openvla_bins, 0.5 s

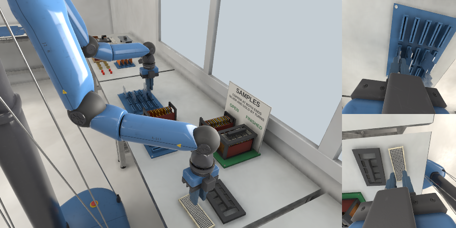R 82 254 709, -2 84 54, -86 27 -44, 20. L -123 -151 1330, -2 84 54, -91 21 -36, 9. Base. Camera 1478, 2 -84 -54

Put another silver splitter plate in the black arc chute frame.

128 128 128 128 128 128 55 129 112 118 128 128 128 0 128 128 128
